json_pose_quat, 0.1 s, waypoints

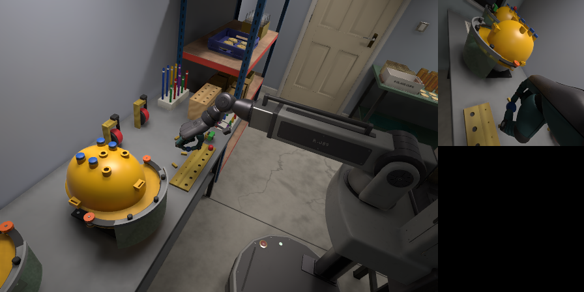R 656 48 160, 4 2 -100, 76 65 4, 1, tips 18 31 105, 18 62 105, 7 32 70, -8 29 65, -17 31 56. Base. Camera 395 671 782, 18 -74 -65, -91 -38 18
{"arm": {"position": [0.656, 0.048, 0.160], "rotation": [0.012, 0.416, 0.909, 0.016], "gripper": 0.001, "thumb": [0.018, 0.031, 0.105], "index": [0.018, 0.062, 0.105], "middle": [0.007, 0.032, 0.070], "ring": [-0.008, 0.029, 0.065], "little": [-0.017, 0.031, 0.056]}, "base": [0.000, 0.000, 0.000]}

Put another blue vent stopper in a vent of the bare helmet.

{"arm": {"position": [0.664, 0.089, 0.191], "rotation": [0.011, 0.420, 0.907, 0.016], "gripper": 0.000, "thumb": [0.018, 0.035, 0.102], "index": [0.019, 0.057, 0.102], "middle": [0.007, 0.032, 0.071], "ring": [-0.009, 0.029, 0.063], "little": [-0.016, 0.030, 0.057]}, "base": [0.000, 0.000, -0.001]}
